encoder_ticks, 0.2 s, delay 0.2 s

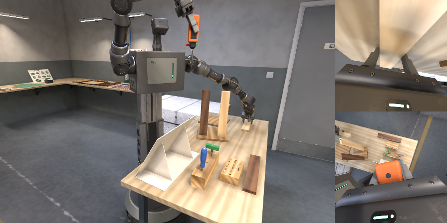R joints 146 7 -111 66 -70 56 100, 540 -37 733, 20 38 -90, 88 -47 0, 42. L joints 32 66 -102 29 -39 5 -161, 146 891 18, -31 45 -84, -82 -57 0, 60. Torso joints 877. Base. Camera 1259 -537 636, -85 44 -30, 46 89 1
3715,2133,789,2798,1248,2688,3187,42,2416,2794,883,2377,1602,2105,220,60,877,0,0,2048

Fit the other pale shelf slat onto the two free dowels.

3716,2133,789,2798,1247,2689,3187,32,2424,2810,885,2404,1597,2092,220,50,877,0,0,2048
